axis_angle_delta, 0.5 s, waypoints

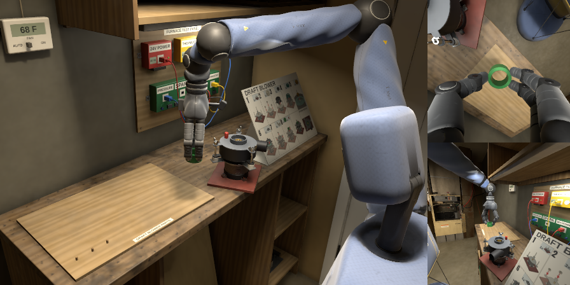R 630 -119 182, 1 2 -100, -65 76 1, 41, tips 0 -32 176, 15 31 178, -15 32 178. Base. Camera -30 583 654, 58 -70 -42, -76 -65 4

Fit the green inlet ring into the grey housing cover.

position: -0.5 -15.7 2.5; rotation: -0.04 -0.01 1.00 25.7; gripper: 2.6; thumb: 0.0 0.9 -0.2; index: 0.0 -0.7 -0.2; middle: 0.0 -0.8 -0.2
base: 0.0 0.0 0.0
